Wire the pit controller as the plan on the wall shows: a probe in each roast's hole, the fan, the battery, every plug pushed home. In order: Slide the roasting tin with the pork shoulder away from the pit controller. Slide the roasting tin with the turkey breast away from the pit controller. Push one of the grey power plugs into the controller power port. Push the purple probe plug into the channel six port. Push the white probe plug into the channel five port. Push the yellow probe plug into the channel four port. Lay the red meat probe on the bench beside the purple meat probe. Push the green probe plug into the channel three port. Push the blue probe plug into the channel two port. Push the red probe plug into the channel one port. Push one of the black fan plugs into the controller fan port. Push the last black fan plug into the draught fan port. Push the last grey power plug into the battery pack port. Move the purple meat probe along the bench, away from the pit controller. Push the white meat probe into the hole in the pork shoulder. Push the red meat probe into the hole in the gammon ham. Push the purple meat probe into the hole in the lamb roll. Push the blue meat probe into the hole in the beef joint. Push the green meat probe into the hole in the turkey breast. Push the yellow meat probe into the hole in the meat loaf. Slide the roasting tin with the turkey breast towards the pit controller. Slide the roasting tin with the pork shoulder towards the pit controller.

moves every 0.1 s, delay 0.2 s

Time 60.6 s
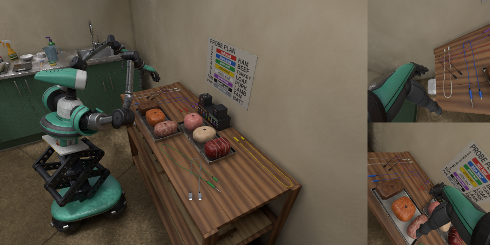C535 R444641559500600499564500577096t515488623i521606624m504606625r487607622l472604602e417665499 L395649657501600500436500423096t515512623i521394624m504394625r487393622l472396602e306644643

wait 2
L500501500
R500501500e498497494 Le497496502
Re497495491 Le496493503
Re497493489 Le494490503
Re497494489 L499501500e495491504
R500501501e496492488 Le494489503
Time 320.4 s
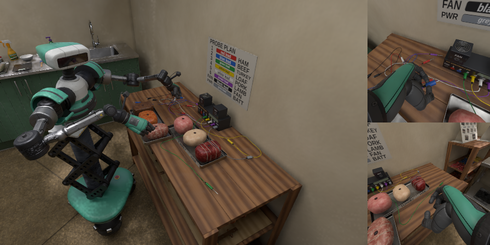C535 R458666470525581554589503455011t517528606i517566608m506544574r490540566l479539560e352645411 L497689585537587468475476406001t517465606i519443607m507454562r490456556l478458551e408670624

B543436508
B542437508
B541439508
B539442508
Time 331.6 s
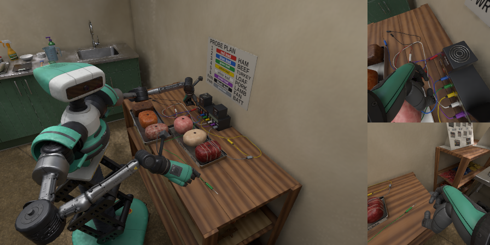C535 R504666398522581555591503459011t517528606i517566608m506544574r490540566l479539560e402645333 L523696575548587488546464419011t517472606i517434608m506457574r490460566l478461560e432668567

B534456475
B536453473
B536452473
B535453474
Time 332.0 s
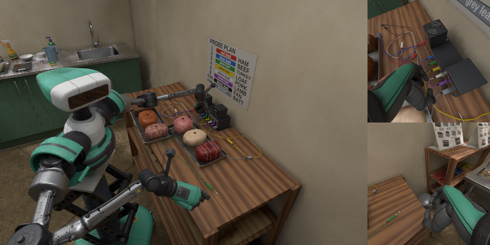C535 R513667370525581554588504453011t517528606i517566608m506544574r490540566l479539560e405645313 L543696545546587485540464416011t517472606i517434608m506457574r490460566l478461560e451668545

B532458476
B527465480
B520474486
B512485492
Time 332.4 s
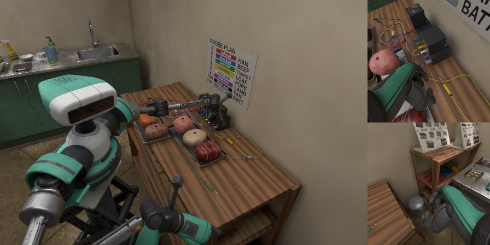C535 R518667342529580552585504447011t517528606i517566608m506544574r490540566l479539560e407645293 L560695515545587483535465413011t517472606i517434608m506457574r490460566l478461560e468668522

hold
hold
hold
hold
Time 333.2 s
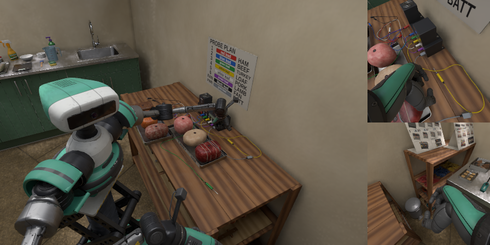C535 R519667336530581551584504446011t517528606i517566608m506544574r490540566l479539560e407645289 L564696509545587482533464413011t517472606i517434608m506457574r490460566l478461560e472668516

hold
hold
L493501510501496501500
L485504523502492503500
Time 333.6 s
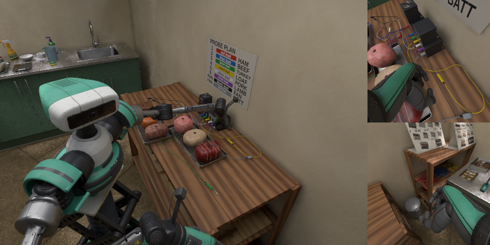C535 R519666337530581551584503446011t517528606i517566608m506544574r490540566l479539560e407645289 L563696509545587481533464413011t517472606i517434608m506457574r490460566l478461560e472668516

L477506536503487504500
L473507543504485505500
L471507547505484506500
L471507547505483506500
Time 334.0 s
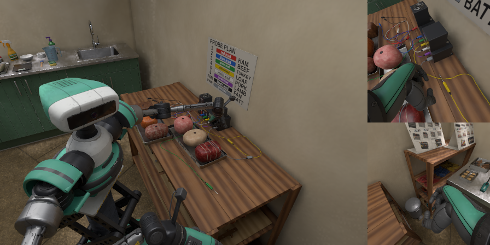C535 R519666337530581551584503446011t517528606i517566608m506544574r490540566l479539560e407645289 L555698522543590492548469418011t517472606i517434608m506457574r490460566l478461560e467668521

L471508546505483506500
L471508546505483506500
L471508547505483506500
L471508547505483505500e490492510
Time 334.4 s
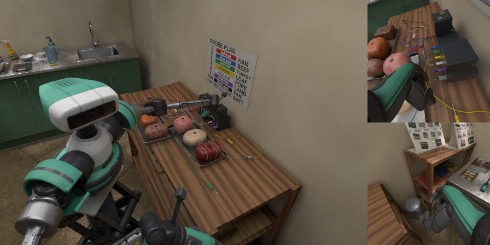C535 R519666337530581551584503446011t517528606i517566608m506544574r490540566l479539560e407645289 L543701542536593508568479430011t517472606i517434608m506457574r490460566l478461560e461666527

L471508547505483505500e491491509
L472508546504483506500
L472508546504483506500
L472508547505483506500
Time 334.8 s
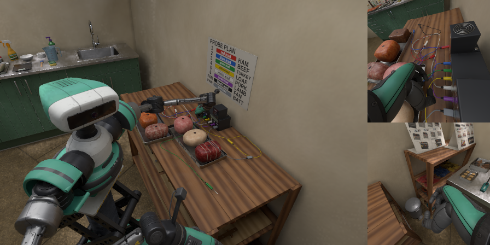C535 R518666337530581551584503446011t517528606i517566608m506544574r490540566l479539560e407645289 L531704562526594521584489447011t517472606i517434608m506457574r490460566l478461560e457663530

L472510547505484506500
L473512545504485505500
L478520537503490503500
L483527528
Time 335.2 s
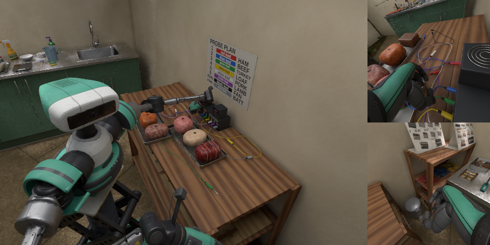C535 R519666337530581551584503446011t517528606i517566608m506544574r490540566l479539560e407645289 L519708581512594531595498468011t517472606i517434608m506457574r490460566l478461560e459663529

L491528516
L496524507501500500500
L499514501
hold
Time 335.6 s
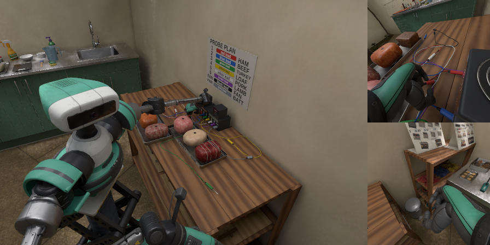C535 R518666337530581551584503446011t517528606i517566608m506544574r490540566l479539560e407645289 L514719589510594533596500471011t517472606i517434608m506457574r490460566l478461560e460666528

L500500500
hold
hold
L493505501498501499500
L486509502496502499500
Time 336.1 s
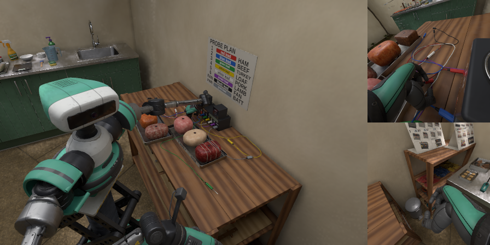C535 R518666337530581551584503446011t517528606i517566608m506544574r490540566l479539560e407645289 L514720589510594533596500471011t517472606i517434608m506457574r490460566l478461560e460666528

L485511502497502499500
L490511501498501499500
L495511500
L499509500499500500500
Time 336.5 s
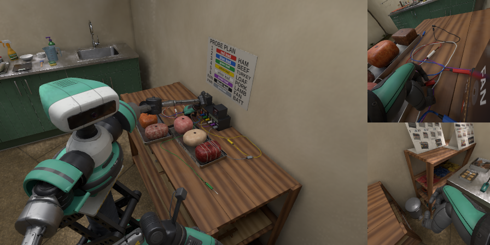C535 R518666337530581551584503446011t517528606i517566608m506544574r490540566l479539560e407645289 L510724590512595530595498469011t517472606i517434608m506457574r490460566l478461560e453666532

L500506499
hold
hold
Ll501500500
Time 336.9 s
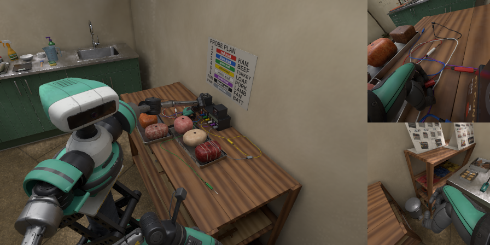C535 R519666337530581551584503446011t517528606i517566608m506544574r490540566l479539560e407645289 L509727590512595529595497469011t517472606i518434607m506457574r490460566l478461560e453667531

hold
Lt500498500i500502500
Lt500495500i500505500
hold
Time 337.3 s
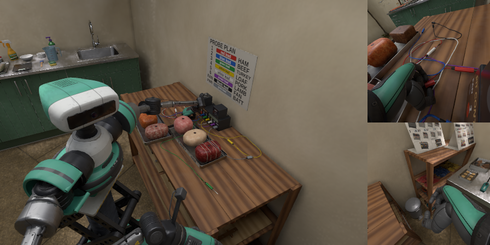C535 R519666337530581551584503446011t517528606i517566608m506544574r490540566l479539560e407645289 L509727590512595529595497469011t517471606i518435607m506457574r490460566l479461560e453667531

Li500505500
Li500505500
Lt500499500i501505500
Lt500498500i501506499
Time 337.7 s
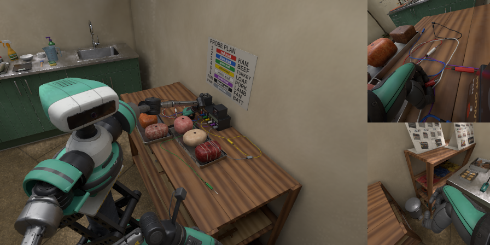C535 R518666337530581551584503446011t517528606i517566608m506544574r490540566l479539560e407645289 L509727590512595529595497469005t517467606i518438608m506457574r490460566l479461560e453667531

Lt500497500i501506499
Lt500502500i500506499
Lt501496498i501506497l500500499
Lt502485492i503515490m500500497r500499498l500500498
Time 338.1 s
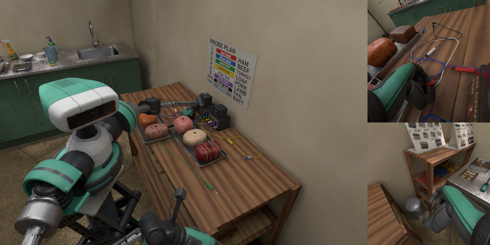C535 R518666337530581551584503446011t517528606i517566608m506544574r490540566l479539560e407645289 L509727590512595529595497469002t517466607i518441609m506457574r490460566l479461560e453667531

Lt503476485i505522483r500500497l500500497
L500500500t503476484i505523482m500500497r500500497
L500496499m500500497r500500497l501499497
L499491497t504478486m500500497r500500497
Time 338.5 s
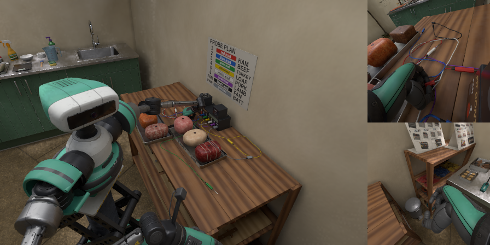C535 R518666337530581551584503446011t517528606i517566608m506544574r490540566l479539560e407645289 L509727590512595529595497469000t517464605i519443608m506457571r490460564l479461557e453667531

L499485497m500500497r500500497l501499498
L498481498t503478486i505524482m500500497r500500497l500500498
L499480498
L499482499m500500497r500499497l500500498
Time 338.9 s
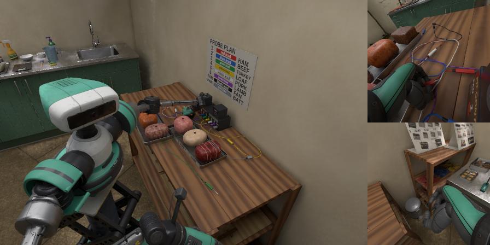C535 R519666337530581551584503446011t517528606i517566608m506544574r490540566l479539560e407645289 L509723589512595529595497469000t518463605i519443608m506457568r490460560l479460555e451664533

L500489500
hold
L500499500t504477485m500499498r499499499l500499499
hold
